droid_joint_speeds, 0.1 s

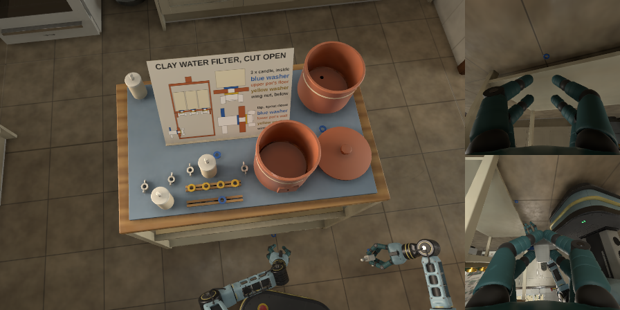R joints 46 63 -48 84 -65 94 -3, 433 -280 427, -25 65 -72, -94 -33 3, 0, tips 19 -5 130, 19 8 130, -19 18 131, -19 -18 131. L joints 9 27 -59 106 -5 -72 -27, 403 87 204, 50 0 -86, 1 100 0, 27, tips 18 22 131, 19 -22 131, -19 -22 131, -19 22 131. Torso joints 199. Base. Camera 262 277 1941, 31 6 -95, 19 -98 0

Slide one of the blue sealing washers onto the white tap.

[-0.04, -0.02, 0.05, 0.00, -0.03, 0.01, 0.01, 1.00, 0.000, 0.000, 0.000, 0.000, 0.000, 0.000, 0.000, 0.000, 0.000, 0.000, 0.000, 0.000, 0.01, 0.00, 0.00, -0.02, 0.00, 0.02, 0.00, 0.76, 0.000, 0.000, 0.000, 0.000, 0.000, 0.000, 0.000, 0.000, 0.000, 0.000, 0.000, 0.000, -0.090, 0.000, 0.000, 0.00]
